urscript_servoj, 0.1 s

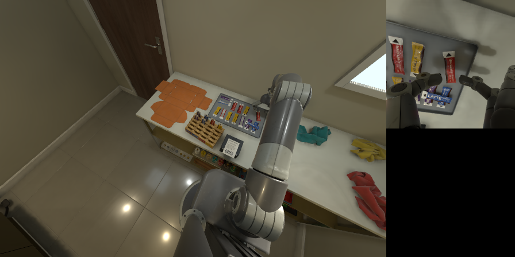R joints -3 65 -12 60 -7 66 57, 774 -43 861, 0 -2 -100, 12 -99 2, 35, tips 0 -30 158, 30 125 157, 0 28 160, -30 125 156. Torso joints 806. Base. Camera 1 184 1658, 45 21 -87, 41 -91 0
servoj([-0.0520, 1.1295, -0.2059, 1.0429, -0.1170, 1.1521, 0.9938])
rq_move(197)
set_thumb([0.000, -0.030, 0.158])
set_index([0.030, 0.125, 0.157])
set_middle([0.000, 0.028, 0.160])
set_ring([-0.030, 0.125, 0.156])
set_torso([0.806])
set_base([0.000, 0.000, 0.0000])

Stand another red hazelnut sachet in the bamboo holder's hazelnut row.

servoj([-0.0377, 1.2457, -0.1979, 0.8287, -0.1549, 1.2565, 0.9270])
rq_move(196)
set_middle([0.000, 0.027, 0.161])
set_base([0.000, 0.000, 0.0003])
